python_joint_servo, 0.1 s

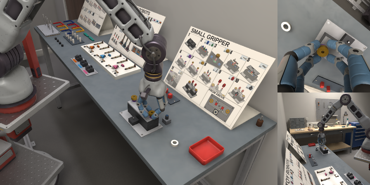R joints -16 36 104 0 41 -166, 800 149 80, -1 0 -100, -100 -2 1, 13, tips 18 -14 147, 18 14 147, -18 14 147, -18 -14 146. Torso joints 439. Camera 1029 -472 619, -34 75 -56, 91 41 0
arm.servo_j([-0.273, 0.620, 1.813, -0.001, 0.719, -2.893])
arm.gripper.move(0.013)
arm.move_thumb(0.018, -0.014, 0.147)
arm.move_index(0.018, 0.014, 0.147)
arm.move_middle(-0.018, 0.014, 0.147)
arm.move_ring(-0.018, -0.014, 0.146)
torso.move(0.439)

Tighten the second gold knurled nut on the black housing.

arm.servo_j([-0.273, 0.619, 1.814, -0.002, 0.717, -2.896])
arm.gripper.move(0.010)
arm.move_thumb(0.018, -0.012, 0.147)
arm.move_index(0.018, 0.012, 0.147)
arm.move_middle(-0.018, 0.012, 0.147)
arm.move_ring(-0.018, -0.013, 0.147)
